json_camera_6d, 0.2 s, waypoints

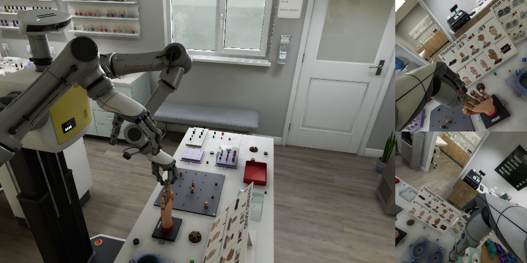R -161 29 714, -1 87 49, 97 13 -20, 104, tips 9 -10 133, 25 112 135, 7 113 135, -11 113 131. L -127 201 1079, 2 87 50, -97 -10 22, 5, tips 17 -40 134, 26 -58 134, 6 -64 135, -11 -47 61. Base. Camera 951, 1 -87 -49
{"right": {"position": [-0.161, 0.029, 0.714], "rotation": [0.240, -0.476, 0.846, 0.971, 0.129, -0.204], "gripper": 0.104, "thumb": [0.009, -0.010, 0.133], "index": [0.025, 0.112, 0.135], "middle": [0.007, 0.113, 0.135], "ring": [-0.011, 0.113, 0.131]}, "left": {"position": [-0.127, 0.201, 1.079], "rotation": [-0.240, 0.488, -0.839, -0.971, -0.101, 0.218], "gripper": 0.005, "thumb": [0.017, -0.040, 0.134], "index": [0.026, -0.058, 0.134], "middle": [0.006, -0.064, 0.135], "ring": [-0.011, -0.047, 0.061]}, "base": [0.000, 0.000, 0.000]}

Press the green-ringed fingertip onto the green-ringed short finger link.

{"right": {"position": [-0.160, 0.029, 0.714], "rotation": [0.240, -0.476, 0.846, 0.971, 0.129, -0.204], "gripper": 0.104, "thumb": [0.009, -0.010, 0.133], "index": [0.025, 0.112, 0.135], "middle": [0.007, 0.113, 0.135], "ring": [-0.011, 0.113, 0.131]}, "left": {"position": [-0.127, 0.207, 1.083], "rotation": [-0.239, 0.489, -0.839, -0.971, -0.104, 0.215], "gripper": 0.000, "thumb": [0.018, -0.063, 0.124], "index": [0.024, -0.051, 0.132], "middle": [0.006, -0.049, 0.128], "ring": [-0.011, -0.047, 0.061]}, "base": [0.000, 0.000, 0.000]}
